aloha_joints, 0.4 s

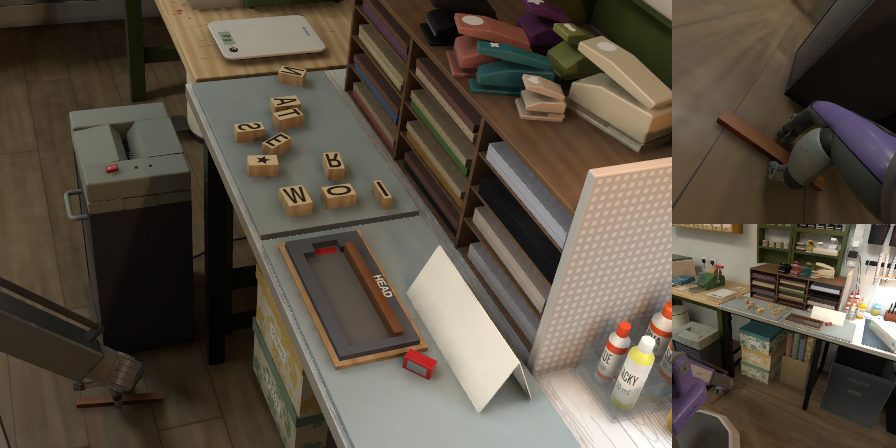R joints -4 40 280 59 -40 -113, 564 144 20, 0 0 -100, 34 94 0, 38, tips 15 21 122, 24 74 123, 6 74 123, -9 31 79, -18 32 71. Torso joints 300. Base. Camera 218 -1209 1613, 43 66 -61, 87 -49 8
[-0.069, 0.704, 0.280, 1.033, -0.702, -1.977, 0.41, 0.015, 0.021, 0.122, 0.024, 0.074, 0.123, 0.006, 0.074, 0.123, -0.009, 0.031, 0.079, -0.018, 0.032, 0.071, 0.300, 0.000, 0.000, 0.000]

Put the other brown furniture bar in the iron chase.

[-0.055, 0.698, 0.285, 1.077, -0.713, -2.020, 0.41, 0.015, 0.021, 0.121, 0.023, 0.074, 0.123, 0.007, 0.074, 0.123, -0.009, 0.031, 0.078, -0.017, 0.032, 0.071, 0.300, 0.000, 0.000, 0.000]
